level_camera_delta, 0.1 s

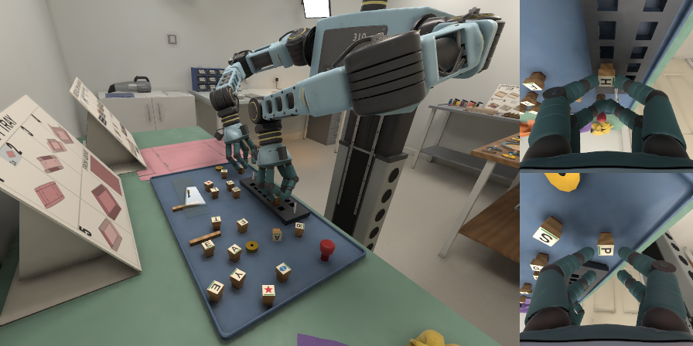R -32 324 731, 36 91 -22, 54 0 84, 30, tips 19 -23 131, 19 23 131, -19 23 131, -19 -23 131. L 70 316 516, 23 91 -36, 84 0 54, 13, tips 18 15 129, 19 -15 130, -19 -5 127, -19 5 127. Base. Camera 374, 2 44 90, 100 -6 0

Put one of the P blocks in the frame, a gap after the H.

R500506500500500500501t500500500i500501501m500500500r500500500 L500508500500500500487t500477488i500536477m500525482r500474482 B500500500
